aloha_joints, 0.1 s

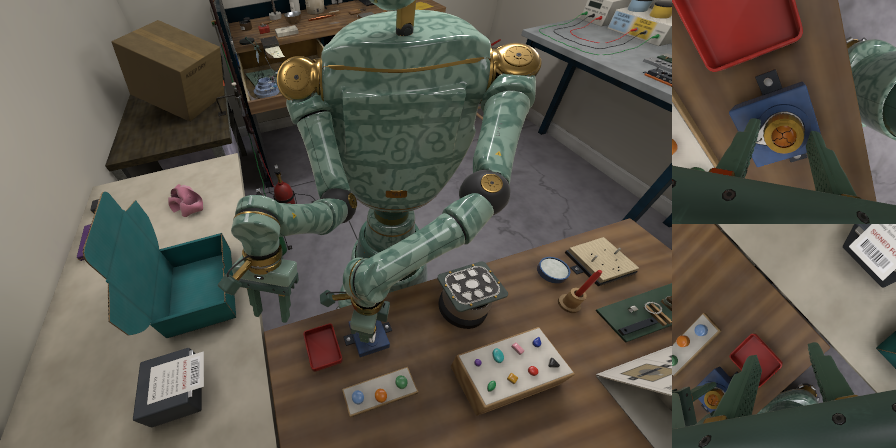R joints 44 -19 20 102 91 149 -77, 537 -264 190, 33 -4 -94, -17 -99 -2, 50. L joints 73 -11 -90 47 -136 95 109, 493 -74 46, -1 -1 -100, -98 20 1, 49. Torso joints 406. Base. Camera 815 -60 769, -66 -12 -74, -9 99 -8
[1.274, -0.186, -1.562, 0.821, -2.379, 1.650, 1.909, 0.44, 0.772, -0.327, 0.357, 1.777, 1.586, 2.593, -1.350, 0.45, 0.406, 0.000, 0.000, 0.000]

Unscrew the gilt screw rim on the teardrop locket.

[1.300, -0.190, -1.620, 0.811, -2.294, 1.615, 1.452, 0.44, 0.772, -0.327, 0.357, 1.777, 1.585, 2.593, -1.351, 0.45, 0.406, 0.000, 0.000, 0.000]
